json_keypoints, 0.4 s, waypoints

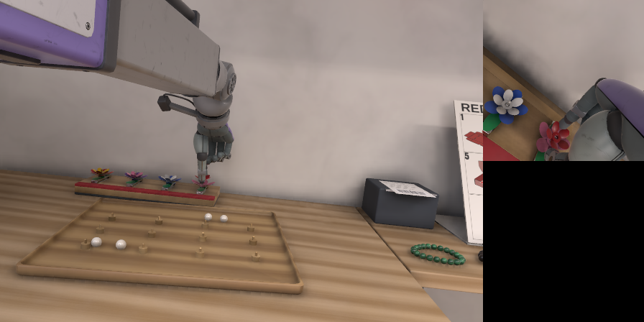R 918 25 61, 4 2 -100, 99 16 4, 11, tips 15 26 122, 15 70 123, 6 36 85, -8 31 76, -18 32 69. Base. Camera 147 -200 225, 97 18 -16, 20 -98 9
{"arm": {"points": [912.9, 22.9, 180.6, 902.1, 22.8, 60.1, 933.1, 27.9, 61.4], "thumb": [15.0, 26.1, 122.5], "index": [15.0, 69.5, 123.0], "middle": [6.4, 35.6, 84.6], "ring": [-8.4, 30.9, 76.3], "little": [-17.9, 31.7, 68.6]}, "base": [0.0, 0.0, 0.000]}

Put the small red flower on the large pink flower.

{"arm": {"points": [913.4, 23.1, 179.9, 901.5, 22.6, 59.4, 933.3, 27.9, 60.6], "thumb": [14.9, 25.0, 122.5], "index": [15.0, 70.5, 123.0], "middle": [6.4, 35.6, 84.7], "ring": [-8.4, 30.8, 75.8], "little": [-17.4, 31.8, 69.0]}, "base": [-0.1, -0.1, 0.000]}
